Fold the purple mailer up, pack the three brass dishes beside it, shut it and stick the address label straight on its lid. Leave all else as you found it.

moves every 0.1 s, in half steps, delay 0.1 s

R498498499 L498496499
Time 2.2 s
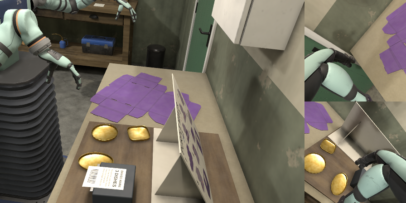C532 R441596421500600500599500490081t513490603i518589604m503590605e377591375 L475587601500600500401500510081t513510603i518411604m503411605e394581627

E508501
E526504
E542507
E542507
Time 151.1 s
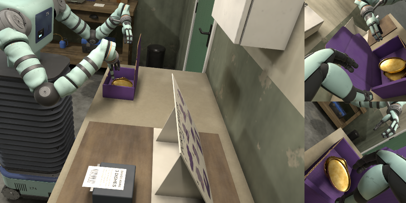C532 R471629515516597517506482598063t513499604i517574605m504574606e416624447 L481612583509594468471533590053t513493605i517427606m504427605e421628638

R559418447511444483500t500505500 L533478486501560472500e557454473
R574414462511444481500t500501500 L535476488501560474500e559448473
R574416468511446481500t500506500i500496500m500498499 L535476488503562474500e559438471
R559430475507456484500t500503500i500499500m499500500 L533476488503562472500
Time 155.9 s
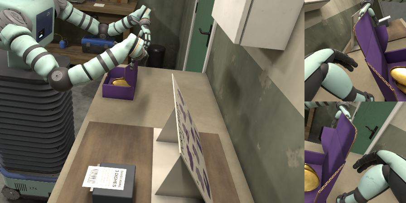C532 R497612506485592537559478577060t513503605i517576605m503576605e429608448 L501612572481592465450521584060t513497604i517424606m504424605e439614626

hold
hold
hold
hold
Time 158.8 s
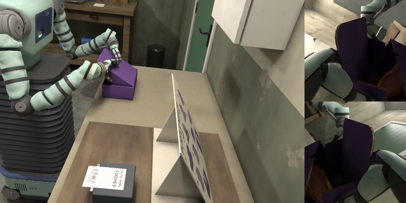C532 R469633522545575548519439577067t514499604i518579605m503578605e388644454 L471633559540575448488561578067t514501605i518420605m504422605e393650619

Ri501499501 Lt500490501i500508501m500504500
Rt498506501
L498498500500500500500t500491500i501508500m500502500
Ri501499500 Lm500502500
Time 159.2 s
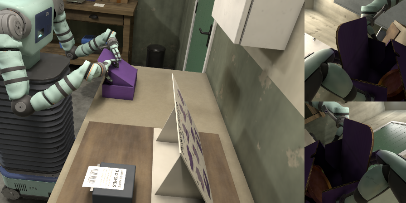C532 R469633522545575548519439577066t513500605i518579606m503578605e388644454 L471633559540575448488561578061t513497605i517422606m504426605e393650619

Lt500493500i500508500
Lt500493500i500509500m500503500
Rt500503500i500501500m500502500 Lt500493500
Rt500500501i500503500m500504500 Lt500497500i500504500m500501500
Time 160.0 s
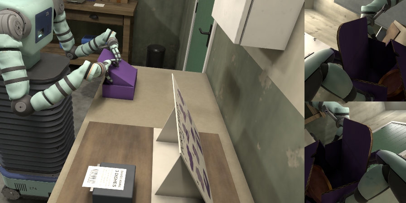C532 R469633522545575548519439577072t511498605i518583606m503582605e388644454 L471633559540575448488561578060t513498605i517423605m504427605e393650619

Lt500502500i501496500m500496500
Lt500505500i500495500m500493500
Rt502501500 Lt500506500i500497500m500494500
Lt500505500
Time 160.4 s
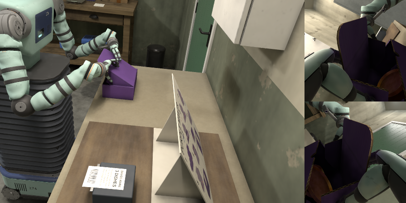C532 R469633522545575548519440577074t511496605i518583605m503582605e388644454 L471633559540575448488561578071t512503605i517417605m504421605e393650619

Lt501503499
R488488495492496504500 Lt501501500
R473472487479490513500m500499500 Lt502499500
R463462490469486520500t501505501i500498500m500498500 L498496500
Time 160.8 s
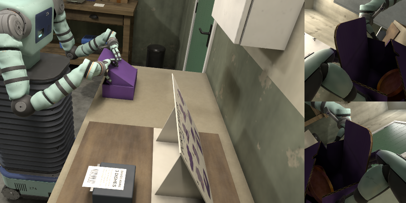C532 R467631521541579545519444581073t513496604i517583605m503582605e389643453 L471633559540575448488561578078t512508604i517417605m504418605e393650619

R458458500467482524500t500508501i500495501m500497500
R458458510467482526500t500508501 Lt501497500
R459458514465482524500t500507500i501495501m500497500 Lt501498501m500499500
R459458514465482524500t500506500i501495500m500497500 L500490506500502500500t501504499i500496500m500493500
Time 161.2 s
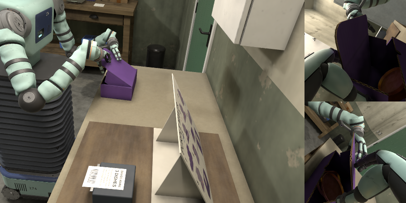C532 R458623521521594527516470594063t513503605i517580606m503579605e404627440 L471633559540575448488561578077t513507604i517417605m504418605e393650619

R459458514465482526500t500506500i501495500m500497500e582406500 L505478512502502500500t501511495i500489496m500488497
R467472514469484522500t499494499i501501499m500501500 L515466513508498504500t499512494i500487494m500486495
R477498513477488515500 L529454511517492511500i500490495m500490496
R476524509487494511500 L540456498529484522500t499504498
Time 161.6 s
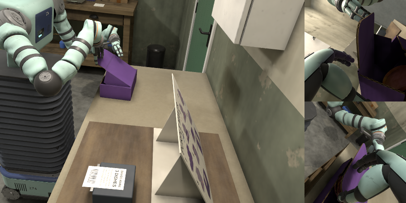C532 R450617523504600504507496600058t513506605i517576606m503577605e421607438 L474628562538579452486557581081t514516600i517407601m503406602e398648622

R472544505i501502499 L549462481542478532500e627428515
R472556501500498502500i501502500 L554472467548476536500e636412493
R474560499 L554482457550474535500e627400471
R478562501i501501500 L545500450550472535500e606402450
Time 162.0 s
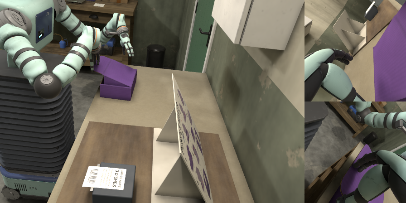C532 R445628524499600500505500600066t512500604i518579605m503579605e420611439 L485622558522596485462522590081t513518599i517403600m503403601e424633625

R482562501 L533522442550472535500e584414429
R488546501 L525536441550474535500e565424412
Ri500499500 L521544443548474536500
L512552453542478530500
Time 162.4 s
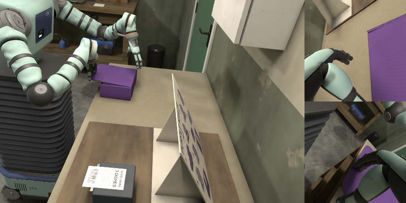C532 R442640524499600500504500600066t512500604i518580605m503579605e413620440 L492628547493596526444475579081t513518599i517403600m503402601e443613611

L502560466531484522500
R498498502 L497554480517490513500
L492542492
L490524501500510500500
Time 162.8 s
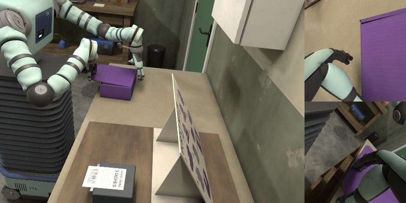C532 R442640524500600500504500600066t512500604i518579605m503579605e413620440 L493641541476587543441452565081t513518599i517403600m503402601e447606595

Rm501499500 L488506507502522500500
Rm501499501 L490500505502520502500
L494498502502510502500
L496496502500504500500
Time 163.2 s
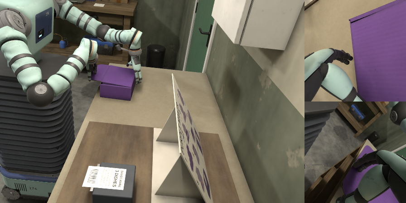C532 R442640524500600500504500600066t512500604i518579605m504578605e413620440 L492642542481586547450450571081t513518599i517403600m503402601e446607595

hold
hold
R490510505500504498500 L494496498502504500500
R478530507500508498500 L488494493506512502500
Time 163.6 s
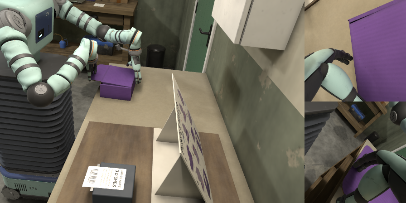C532 R442640524500600500505500600066t512500604i518579605m504578606e413620440 L492642542481586547451450571081t513518599i517403600m503402601e446607595

R478540507498508500500 L486494493504514502500
R486540505
R494542502
R498542502m499501500e475528511
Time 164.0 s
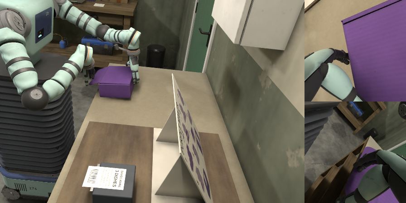C532 R438650525500600500509500600065t512500604i518579605m505577605e406627441 L490641541484585550456448573081t513518599i517403600m503402601e446607594

R500538502
R500530500
R506510500m498501500
R516488499
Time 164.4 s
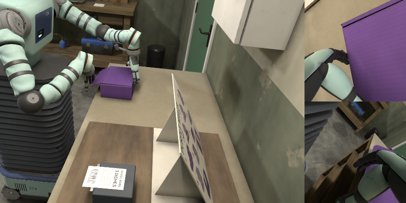C532 R438656525500600500509500600066t512500604i518579605m504579605e402630442 L490641541484585550456448573081t513518599i516401599m503402601e446607594

R522468499 L496496500i502502501
R526454499m497500500
R532446498 Li504505503
R536444498 L494498502500502502500i504506503
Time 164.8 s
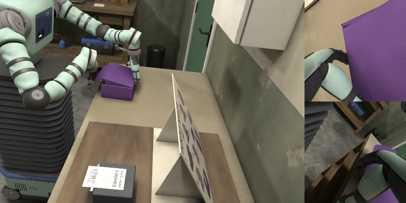C532 R443649524500600499508500600066t512500604i518579605m506579605e407627442 L491641541484585550455448573081t513519599i514399597m503402601e446607594

R540452498m496500500e536474506 Li505507504
R542462498m496499500 L494496502i505508504
R542474498 Li505508504
R540486496m497499500 Li505507503
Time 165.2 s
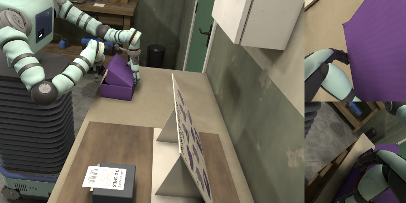C532 R451640524500600500508500600066t512500604i518579605m503579605e415620442 L490641541483585551456448573081t513519599i516401599m503402601e446606593

R526492499 Li505507503
R512494499
Li503505502
Rm499499500 Lt501498501i502504502
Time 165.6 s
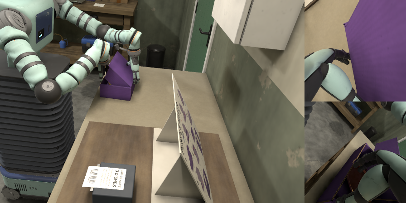C532 R456640523500600499509501600066t512500604i518579605m502579605e418618443 L490641541483584551456447573081t512520598i519404600m503402601e446606593

hold
R498496502500502494500 L494498502496500498500i501503502
R496498502499502484500 L492500504492498496500t501498501
R492500502499502478500m500499500 L490502505490496495500i500503501
